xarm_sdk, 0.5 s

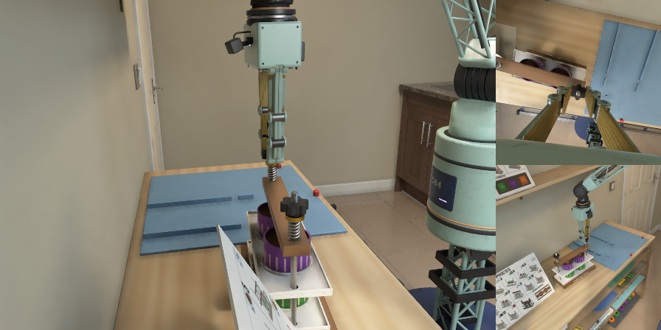R 778 336 255, 0 0 -100, 4 -100 0, 37. Camera 957 1107 486, -16 -93 -32, -98 17 -3
arm.set_servo_cartesian([777.6, 336.2, 255.0, 179.8, -0.1, 2.3])
arm.set_gripper_position(177)

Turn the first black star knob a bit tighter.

arm.set_servo_cartesian([777.7, 336.9, 255.0, 179.8, -0.1, -40.9])
arm.set_gripper_position(146)
